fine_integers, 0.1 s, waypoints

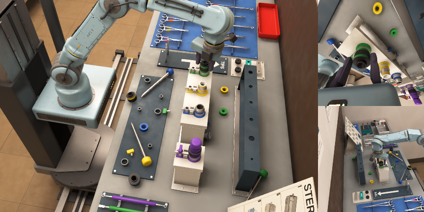R 627 -9 159, 1 -1 -100, 87 -49 1, 45. Base. Camera 606 -826 917, -12 62 -77, 98 19 0
62743,-873,15856,27019,15732,-29,4488,0,0,0

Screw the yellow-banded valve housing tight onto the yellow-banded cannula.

62743,-873,17856,27015,15698,-26,4487,2,-42,-1
